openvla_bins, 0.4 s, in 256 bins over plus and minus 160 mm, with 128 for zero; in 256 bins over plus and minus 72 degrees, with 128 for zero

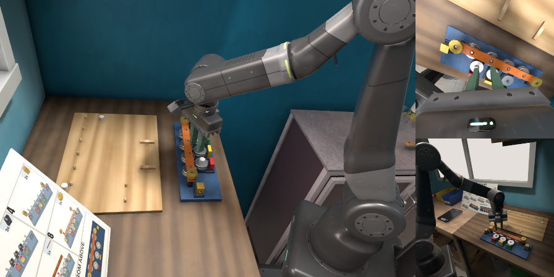R -31 15 840, -16 75 65, -61 -59 53, 24. Base. Camera 1509, 17 -75 -64

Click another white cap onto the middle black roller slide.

76 98 140 136 110 108 62 128 128 128
